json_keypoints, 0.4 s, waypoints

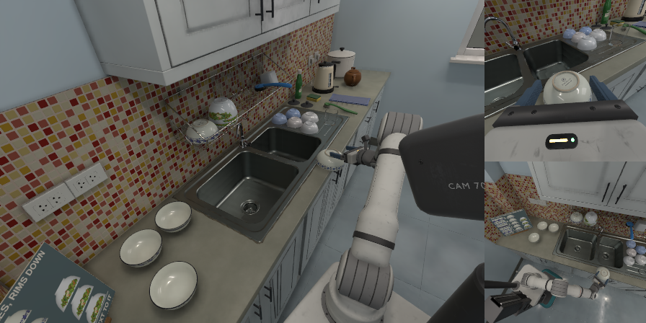R 446 -593 913, 92 -25 -31, -26 -96 -2, 96. Base. Camera -4 398 1630, 63 -50 -59, -67 -74 -8
{"arm": {"points": [336.3, -563.5, 950.5, 461.7, -537.2, 914.2, 431.1, -648.7, 911.8]}, "base": [0.0, 0.0, 0.000]}

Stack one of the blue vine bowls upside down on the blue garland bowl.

{"arm": {"points": [380.8, -574.5, 922.7, 506.2, -548.0, 886.4, 475.6, -659.6, 884.0]}, "base": [0.2, 0.0, 0.000]}
